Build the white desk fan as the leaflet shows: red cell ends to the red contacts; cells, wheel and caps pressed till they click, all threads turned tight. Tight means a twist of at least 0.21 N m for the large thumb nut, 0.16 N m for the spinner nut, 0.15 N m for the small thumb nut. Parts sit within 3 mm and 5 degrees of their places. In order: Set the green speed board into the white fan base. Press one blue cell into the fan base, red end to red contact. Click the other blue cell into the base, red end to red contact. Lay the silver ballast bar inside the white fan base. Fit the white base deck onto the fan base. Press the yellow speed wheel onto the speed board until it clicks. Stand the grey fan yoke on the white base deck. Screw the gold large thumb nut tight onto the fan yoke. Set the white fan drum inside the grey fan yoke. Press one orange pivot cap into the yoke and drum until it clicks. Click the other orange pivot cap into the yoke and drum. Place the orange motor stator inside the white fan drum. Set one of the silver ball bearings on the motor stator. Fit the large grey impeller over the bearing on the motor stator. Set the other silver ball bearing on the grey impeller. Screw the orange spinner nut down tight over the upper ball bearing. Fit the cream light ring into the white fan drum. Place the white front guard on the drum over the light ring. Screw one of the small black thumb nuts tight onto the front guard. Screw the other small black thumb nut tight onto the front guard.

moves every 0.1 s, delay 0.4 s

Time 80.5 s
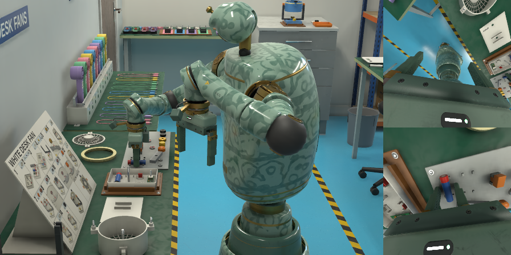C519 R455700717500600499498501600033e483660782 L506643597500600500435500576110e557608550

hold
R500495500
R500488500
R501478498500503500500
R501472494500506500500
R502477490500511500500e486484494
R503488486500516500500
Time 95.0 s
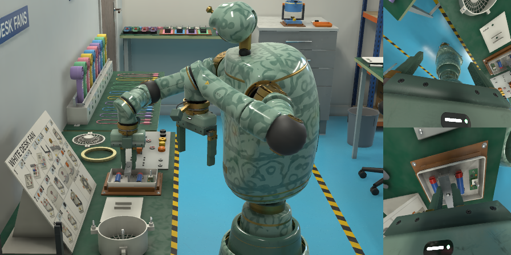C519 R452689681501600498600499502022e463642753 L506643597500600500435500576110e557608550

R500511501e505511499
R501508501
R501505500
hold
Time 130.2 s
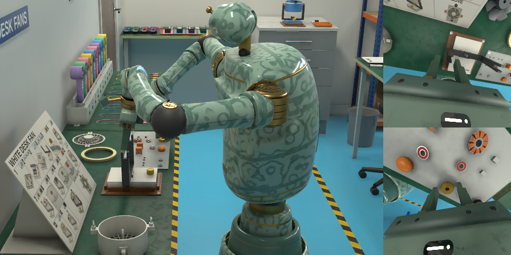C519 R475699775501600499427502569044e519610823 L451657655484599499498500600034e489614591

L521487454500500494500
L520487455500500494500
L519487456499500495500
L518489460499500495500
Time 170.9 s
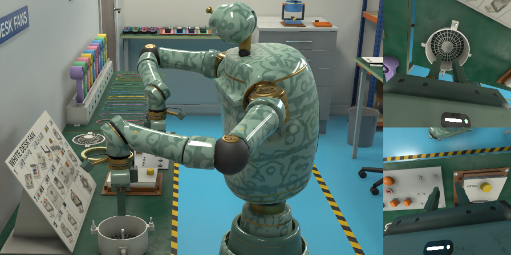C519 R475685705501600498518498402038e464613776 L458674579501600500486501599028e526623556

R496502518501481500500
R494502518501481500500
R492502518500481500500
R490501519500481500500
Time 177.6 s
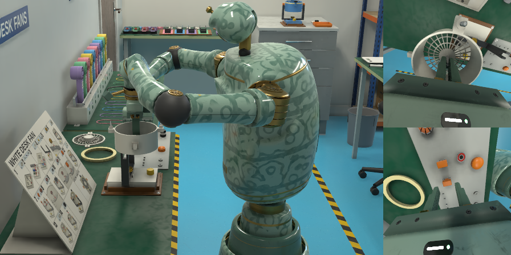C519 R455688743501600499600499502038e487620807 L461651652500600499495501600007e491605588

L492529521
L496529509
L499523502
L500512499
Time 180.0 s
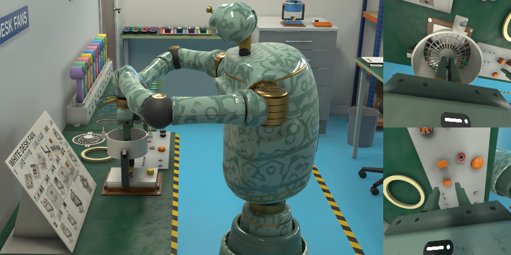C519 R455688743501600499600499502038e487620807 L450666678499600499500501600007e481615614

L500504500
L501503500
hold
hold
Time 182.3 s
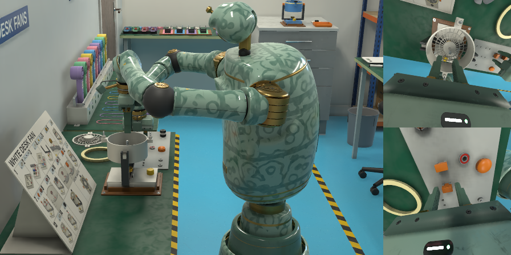C519 R455697743501600498600499502038e486624806 L452653676499600499500501600026e482606610

L532494458
L532494459500500498500
L532494459e532500461
L532494459
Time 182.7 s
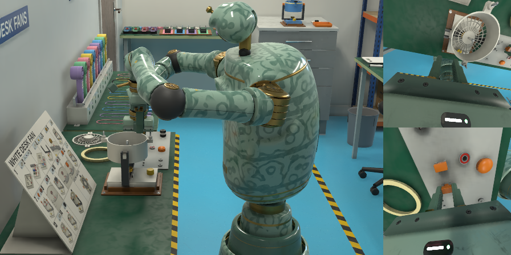C519 R455697743500600498600500502023e486624806 L464647659499600500500500600026e489602592

L529494462
L522495471500500499500
L515497481
L507499491
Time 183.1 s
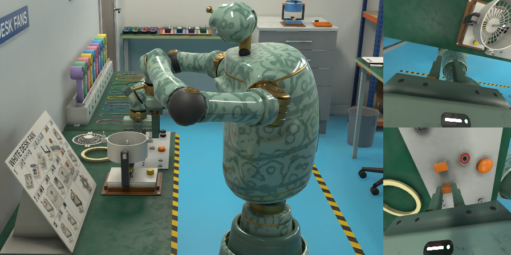C519 R455697743500600498600500502023e486624806 L478644642499600500500500600026e502600575

hold
L501500500
R500500500
R500499500
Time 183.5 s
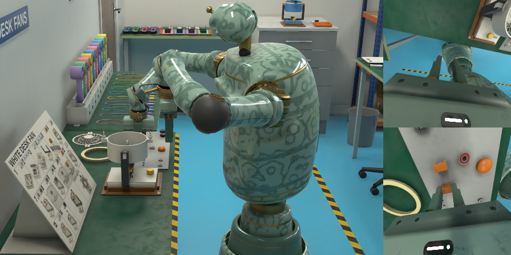C519 R455697743500600498600500502023e486624806 L487643630499600501500499600026e515600564

R500494500
R501487500
R501474500
R501463500
R500457500
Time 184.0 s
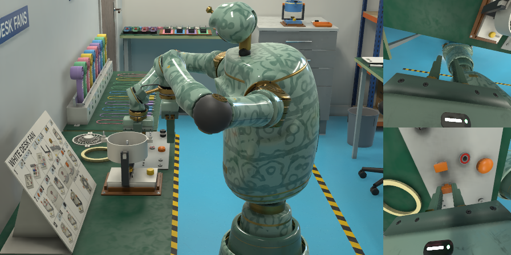C519 R455697743500600499600500502023e486624806 L488643629500600500500500600026e516600564

R500456500
R501455498
R501454495
R500456488
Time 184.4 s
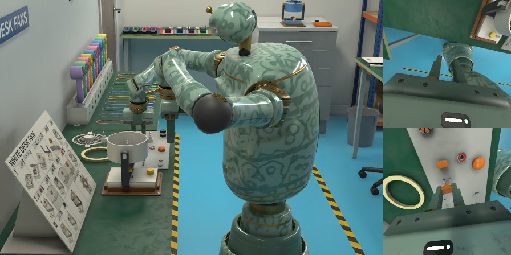C519 R455687743500600498600500502023e487620807 L488643629500600500500500600026e516600564

R499459478
R499468464
R499478454
R498487447
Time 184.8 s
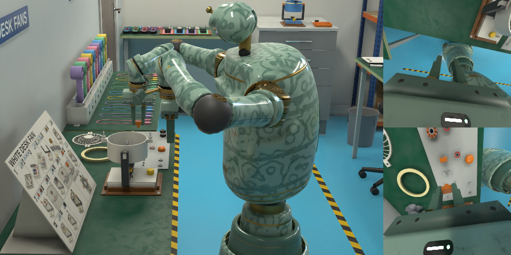C519 R455669742500600499600500502023e487613807 L488643629500600500500500600026e516600564

R498492445
R498495444499501500500
R498495443
R498495443
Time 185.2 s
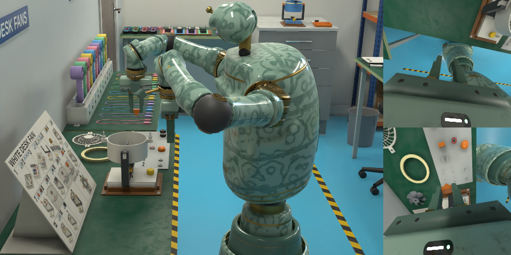C519 R454655728500600500600500503023e477604797 L488643629500600500500500600026e516600564

R498495444
R498496443
R498496444
R498495443
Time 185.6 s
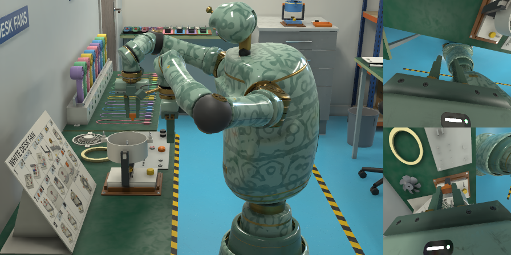C519 R454652708501600500600499502023e466599776 L488643629500600500500500600026e516600564

R498497445
R499507451499501500500
R499518461
R498522478
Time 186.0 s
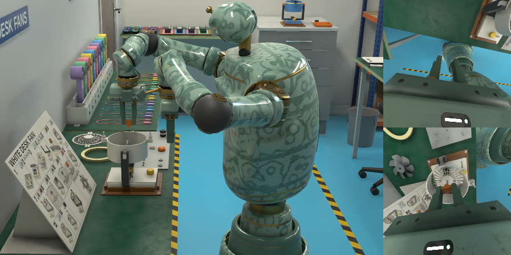C519 R453650684501600500600499502023e461596753 L488643629500600500500500600026e516600564

R498521492
R499513499
R500505501
hold
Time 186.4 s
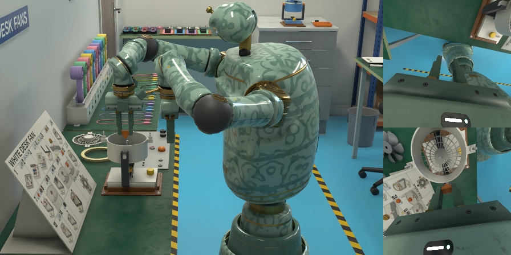C519 R453653661502600500600498501023e462597733 L488643629500600500500500600026e516600564

hold
hold
hold
hold
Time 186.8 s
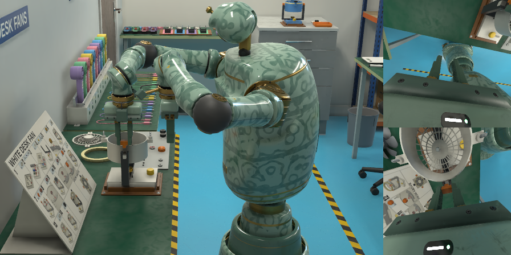C519 R452658659501600499600499501023e461601731 L488643629500600500500500600026e516600564

R500503500
R500507501
R501509501
R500508500
R500506500
R500506500
R501506501
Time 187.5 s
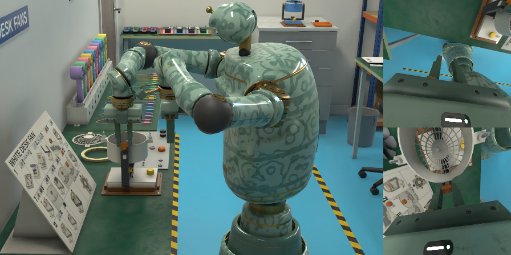C519 R452660659501600499600499501023e461602731 L488643629500600500500500600026e516600564

R501505500
hold
hold
hold
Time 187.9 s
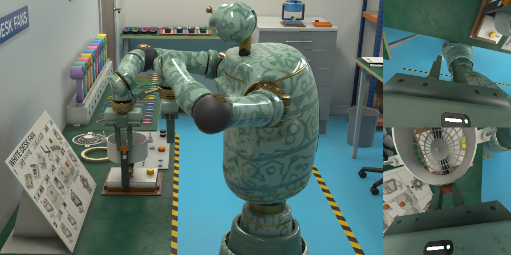C519 R452664659501600499600499501023e461604731 L488643629500600500500500600026e516600564

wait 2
R500503501
R500504501
R500507501
R500509501
R500510501
R500512501
hold
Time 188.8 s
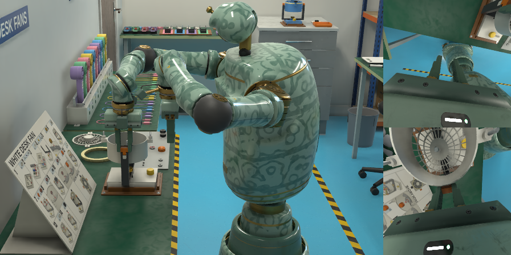C519 R452664659501600499600499501023e460605731 L488643629500600500500500600026e516600564

R500511501
hold
hold
hold
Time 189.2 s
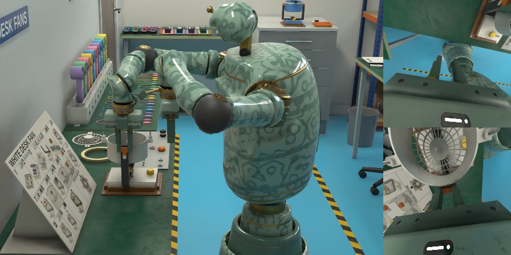C519 R452664659501600498600499501023e460606731 L488642629500600500500500600026e516600564

R500506501
R500501501500500500510
R500500501500500500509
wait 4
R501491500
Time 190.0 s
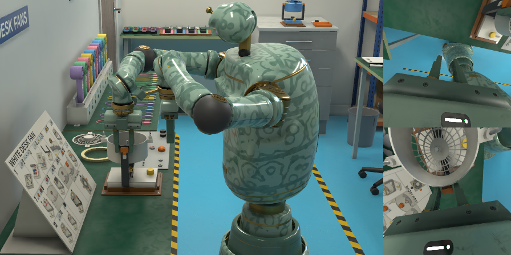C519 R452665659501600499600499501032e460606731 L488643629500600500500500600026e516600564

R501481502
R501471510
R501468520
R502481535
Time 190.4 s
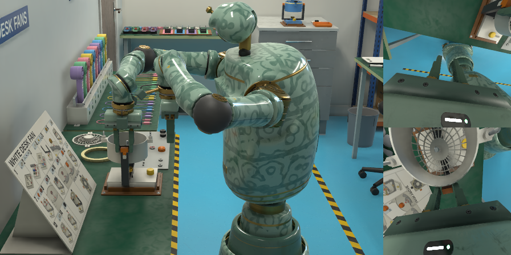C519 R452665659501600499600499501032e460605731 L488642629500600500500500600026e516600564

R502498548500499500503
R502509555
R502512555
R502513554
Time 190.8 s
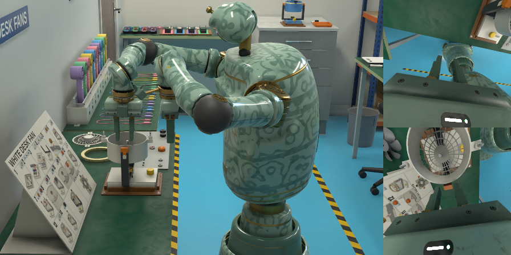C519 R452654663501600498600499501032e461599735 L488643629500600500500500600026e516600564

R502513555
R502513556
R503514556
R503514556
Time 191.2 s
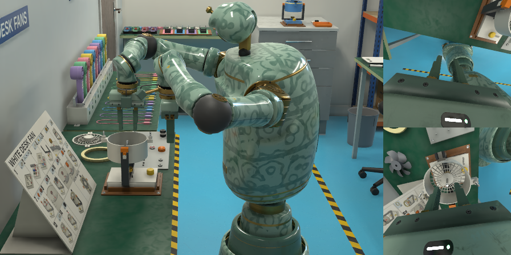C519 R452655684500600498600500502035e461599757 L488643629500600500500500600026e516600563

R502513555
R502513556
R503514555501499499503
R503514556
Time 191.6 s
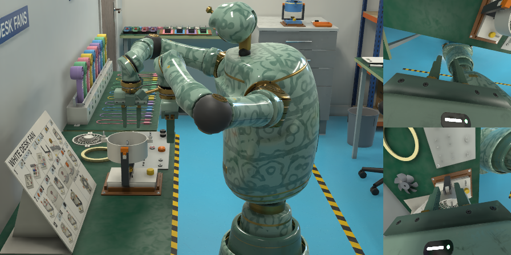C519 R453660704500600498600500501035e466604779 L488643629500600500500500600026e516600563

R502514554
R502519549
R502526542
R502533529
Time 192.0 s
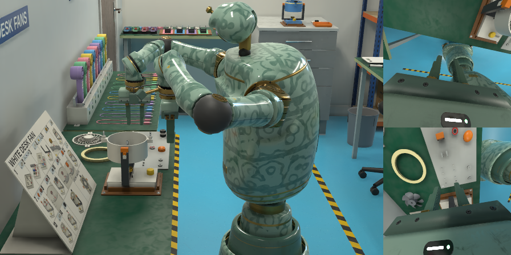C519 R454666730500600498600500502038e479610799 L488643629500600500500500600026e516600563

R501536518
R500531509
R500523503
R500511500
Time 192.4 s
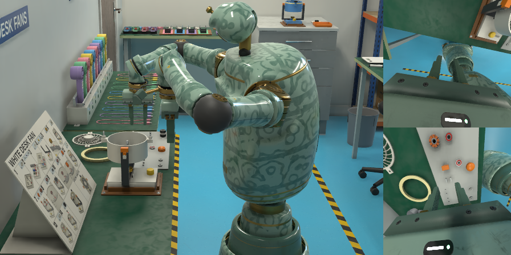C519 R454675750501600498600499503038e493615812 L488642629500600500500500600026e516600563

R501504500
hold
hold
hold
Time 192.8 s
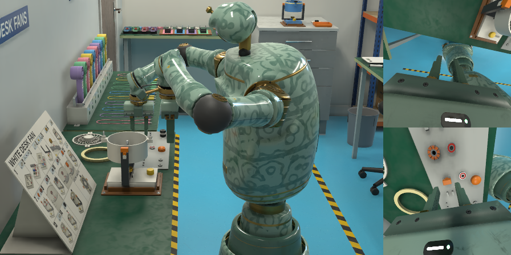C519 R454687755501600498600499502038e496619813 L488643629500600500500500600026e516600564

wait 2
R500504499
R500510499
R500515500
R500516501
R500514500
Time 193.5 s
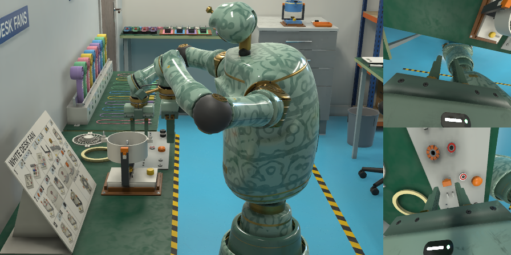C519 R454689755501600498600500502038e496620813 L488643629500600500500500600026e516600564

R501511500501500501500
R501506500
hold
hold
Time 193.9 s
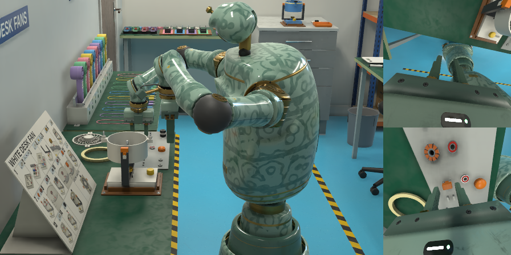C519 R454694755501600498600499502038e495622813 L488643629500600500500500600026e516600564

R500499500500500500462
hold
hold
hold
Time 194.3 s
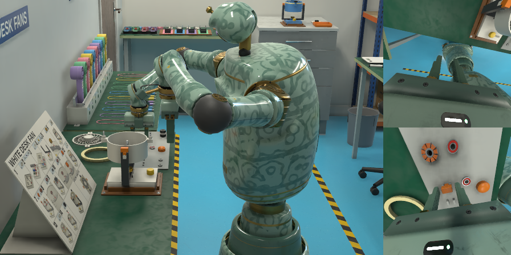C519 R454697755500600499600500502038e495623812 L488643629500600500500500600026e516600564

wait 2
R500495500
R500488500
R501476499
R501467497
R500463487
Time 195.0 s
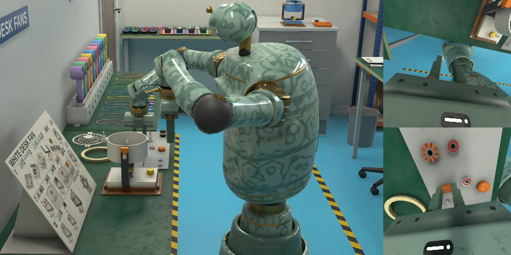C519 R454697755500600499600500502023e495623812 L488643629500600500500500600026e516600564

R499465474
R498469462
R498474456
R498475453e466485470
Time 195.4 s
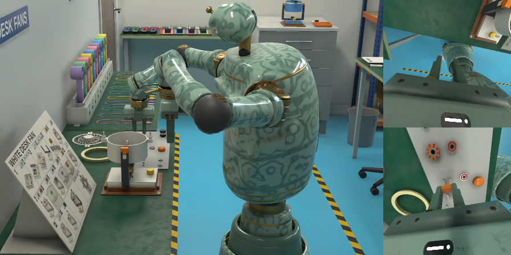C519 R454688755500600499600500502023e495620813 L488643629500600500500500600026e516600564

R498476452499501500500e468482468
R498476453
R499476453
R498474452500500500500
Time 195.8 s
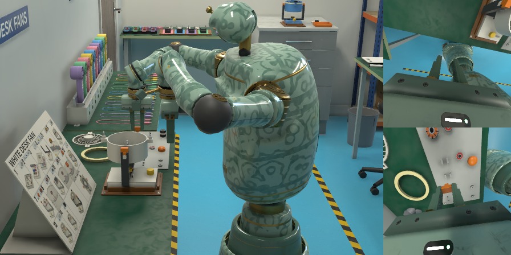C519 R454676743500600500600500502023e485616806 L488643629500600500500500600026e516600564

R498475453
R499478454
R499483458
R499495472
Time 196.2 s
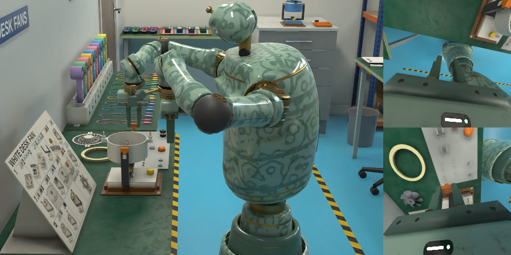C519 R453666723500600499600500501023e472608790 L488643629500600500500500600026e516600564

R500507487499501500500
R500509497
hold
hold
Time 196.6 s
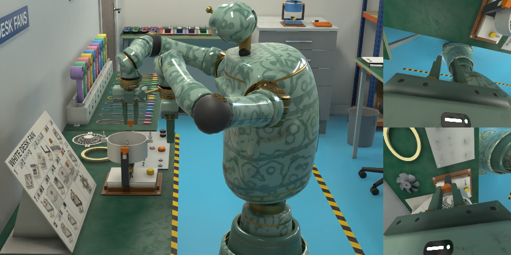C519 R452656701501600500600499501023e464600773 L488643629500600500500500600026e516600564

R501500500
hold
hold
hold
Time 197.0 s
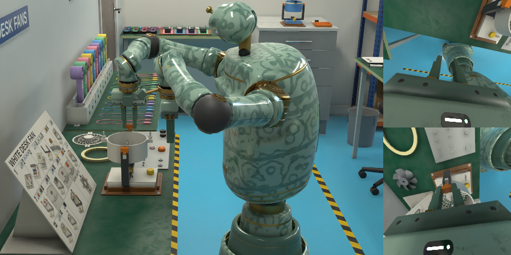C519 R452658698501600499600499500023e463602770 L488643629500600500500500600026e516600564

R501503501
R501507501501499500500
R500508501
R500507500500500500500
R500506500
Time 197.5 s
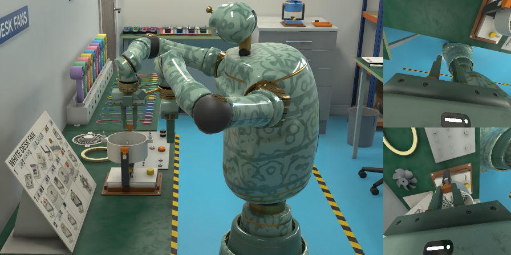C519 R452659698501600499600499501023e463602770 L488643629500600500500500600026e516600564

R501506501
R501506501
R501505500
hold
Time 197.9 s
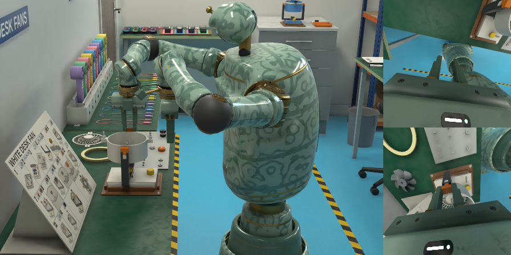C519 R452662698501600500600499501023e463604769 L488643629500600500500500600026e516600564

hold
hold
hold
hold
